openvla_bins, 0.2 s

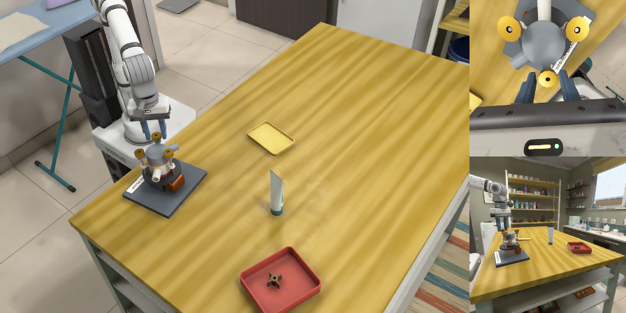R -231 -64 1310, 7 72 69, -100 7 3, 37. Camera 1025, -7 -71 -70

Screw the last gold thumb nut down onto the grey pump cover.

128 128 128 127 121 121 0
